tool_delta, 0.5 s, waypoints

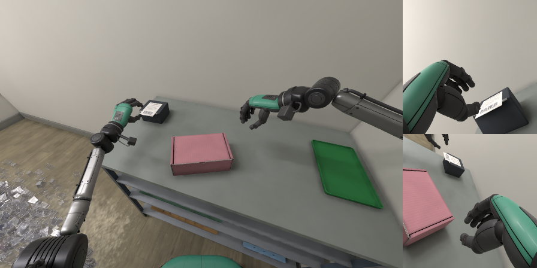R 165 335 395, -13 98 15, -65 -20 74, 20, tips 15 30 124, 21 64 125, 4 64 125, -13 65 122, -28 67 109. L -287 403 563, 21 51 84, -12 86 -49, 30, tips 15 -25 124, 21 -70 126, 4 -70 125, -13 -70 121, -27 -71 109. Base. Head 0 40. Camera 533, 0 70 71, 100 0 0

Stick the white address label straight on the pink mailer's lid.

R499500501500500500499t500500500i500500500m500500500r500500500l500501500 L495524560500501500494t500497500i500504500m500503499r500503500l500503500 B500500500 E501500
